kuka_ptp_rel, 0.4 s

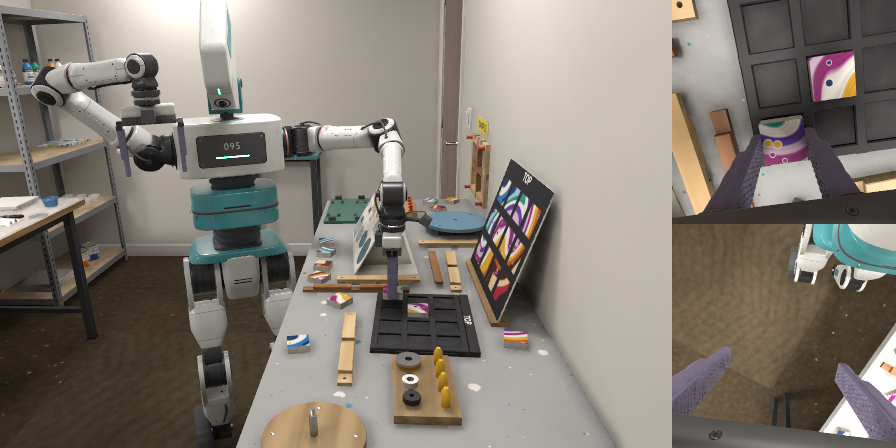R joints -19 133 58 115 -40 96 -123, 306 -212 368, 0 0 -100, 0 100 0, 128. L joints 100 41 -123 68 -72 69 87, 561 347 45, 0 0 -100, 91 -41 0, 50. Torso joints 389. Base. Camera 1725 -128 633, -92 26 -31, 28 96 -4

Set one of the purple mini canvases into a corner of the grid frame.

L: PTP_REL {A1 -0.57, A2 -0.39, A3 -0.02, A4 -0.28, A5 -0.04, A6 -0.48, A7 0.15}
L: GRIP(44.2)
